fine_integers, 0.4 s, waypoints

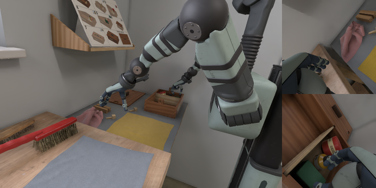R 348 -468 889, -9 -7 -99, 100 -2 -9, 36, tips 13 15 104, 20 62 105, 6 64 105, -8 34 53. L 496 201 987, 0 0 -100, -100 0 0, 81, tips 13 10 103, 18 -89 104, 3 -89 105, -11 -90 102. Base. Camera 188 735 1259, 33 -89 -32, -92 -38 10
34793,-46848,88866,-22300,-21858,1734,3552,1336,1494,10390,1955,6211,10501,558,6402,10462,-812,3375,5344,49568,20133,98699,22211,-22215,-36,8060,1262,1029,10332,1773,-8900,10427,338,-8949,10526,-1055,-9013,10209,0,0,0

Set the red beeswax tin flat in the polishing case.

35094,-46763,91954,-22296,-21854,1740,4012,1236,1294,10490,1955,6511,10601,558,6602,10562,-812,3375,5544,49601,20216,98646,22196,-22199,-13,8060,1262,1029,10332,1773,-8900,10427,338,-8949,10526,-1055,-9013,10209,1,5,5
